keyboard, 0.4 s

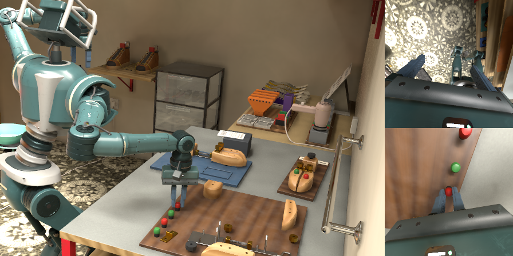R 4 692 1277, 0 100 -1, -99 -1 -13, 18. L -473 412 2006, 0 100 0, 70 0 -72, 110. Base. Camera 728, 2 32 95, 100 -7 0

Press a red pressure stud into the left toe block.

R> d20 r51 w35 x9
